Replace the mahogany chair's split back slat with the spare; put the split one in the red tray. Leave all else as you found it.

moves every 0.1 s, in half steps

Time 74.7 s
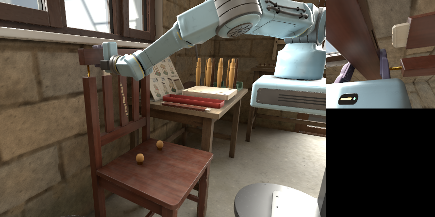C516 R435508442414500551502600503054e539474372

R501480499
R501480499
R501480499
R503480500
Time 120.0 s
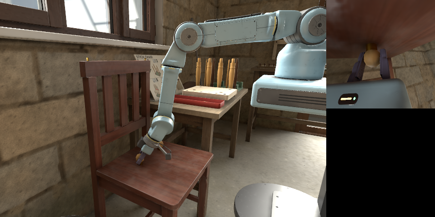C516 R474608432450587497506500400033e520484434

R499498504
hold
R500500500
hold
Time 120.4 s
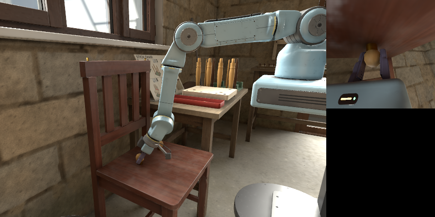C516 R474608432450587497506500400031e520484435

hold
R500472500
R500444500
R497416497500498500500
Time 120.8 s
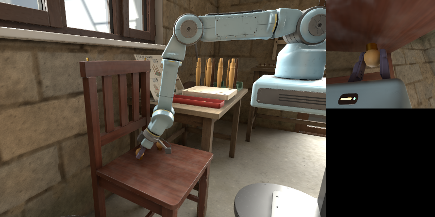C516 R474600432450587497506500400031e519478434

R494404492500496500500
R488394489500494500500
R486394485500492500500
R486396485500490500500
